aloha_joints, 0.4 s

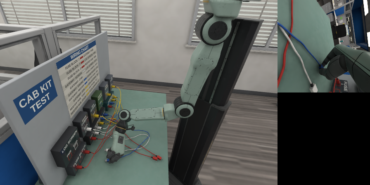R joints 46 0 79 51 -70 -137, 490 -201 19, 52 -25 -82, 43 90 1, 0, tips 19 44 148, 21 72 151, 8 53 82, -13 49 73. Torso joints 832. Base. Camera 741 291 816, -58 -62 -53, -75 66 4
[0.808, -0.001, 1.378, 0.885, -1.226, -2.392, 0.00, 0.019, 0.044, 0.148, 0.021, 0.072, 0.151, 0.008, 0.053, 0.082, -0.013, 0.049, 0.073, 0.832, 0.000, 0.000, 0.000]

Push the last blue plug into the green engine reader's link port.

[0.807, -0.017, 1.458, 0.860, -1.265, -2.337, 0.00, 0.024, 0.079, 0.131, 0.029, 0.031, 0.130, 0.008, 0.053, 0.077, -0.013, 0.051, 0.068, 0.832, 0.000, 0.000, 0.000]
